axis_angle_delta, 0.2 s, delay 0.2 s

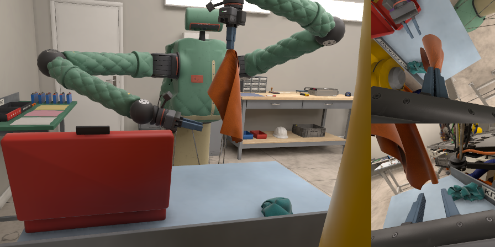R 699 -181 273, 25 94 -21, 97 -26 0, 34. L 667 -72 557, 0 0 -100, -64 77 0, 2. Base. Camera 1623 -450 504, -95 23 -22, 22 97 4

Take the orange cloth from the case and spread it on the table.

right position: 0.6 0.1 0.6; rotation: -0.79 0.16 -0.59 2.2
left position: 0.0 0.0 0.0; rotation: -0.04 -0.03 -1.00 11.2; gripper: 0.5
base: 0.0 0.0 0.0
